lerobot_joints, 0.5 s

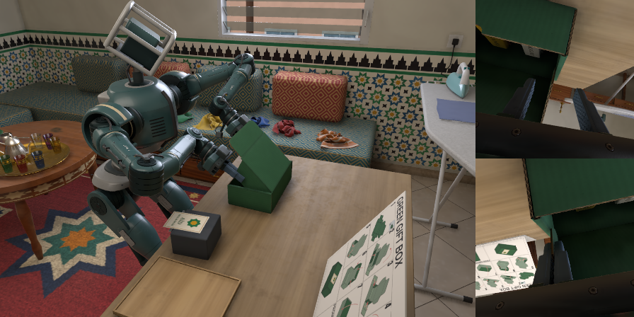R joints 88 36 -97 135 -154 96 -81, 457 -101 111, 85 -2 -53, 1 100 -1, 2. L joints 112 45 -115 143 37 -78 106, 433 128 127, 80 -9 -60, 9 100 -4, 56. Torso joints 288. Base. Camera 837 -1051 725, -34 82 -47, 93 37 -2
{"right_j1.pos": 87.8, "right_j2.pos": 36.1, "right_j3.pos": -97.5, "right_j4.pos": 135.3, "right_j5.pos": -154.3, "right_j6.pos": 96.4, "right_j7.pos": -80.8, "right_grip.pos": 2, "left_j1.pos": 111.6, "left_j2.pos": 44.7, "left_j3.pos": -114.8, "left_j4.pos": 142.7, "left_j5.pos": 37.1, "left_j6.pos": -77.9, "left_j7.pos": 105.9, "left_grip.pos": 51, "t1.pos": 288.3, "forward.pos": 0.0, "left.pos": 0.0, "turn_left.pos": 0.0}

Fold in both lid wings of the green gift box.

{"right_j1.pos": 87.7, "right_j2.pos": 36.2, "right_j3.pos": -97.5, "right_j4.pos": 135.4, "right_j5.pos": -154.6, "right_j6.pos": 96.2, "right_j7.pos": -80.7, "right_grip.pos": 0, "left_j1.pos": 122.7, "left_j2.pos": 70.6, "left_j3.pos": -120.3, "left_j4.pos": 131.2, "left_j5.pos": 77.9, "left_j6.pos": -44.7, "left_j7.pos": 49.5, "left_grip.pos": 93, "t1.pos": 288.2, "forward.pos": 0.0, "left.pos": -0.1, "turn_left.pos": 0.0}
